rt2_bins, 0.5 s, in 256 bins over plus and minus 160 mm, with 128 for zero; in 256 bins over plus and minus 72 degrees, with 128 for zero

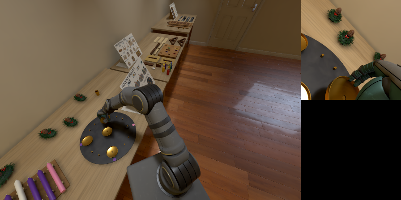R 529 256 94, 0 0 -100, 70 71 0, 61, tips 13 3 105, 18 77 106, 3 77 105. Base. Head -22 48. Camera 12 129 765, 62 -25 -74, -37 -93 0

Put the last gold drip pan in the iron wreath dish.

0 128 128 128 128 128 128 108 128 128 128 128 128 128 128 128 128 116 119 122 128 128
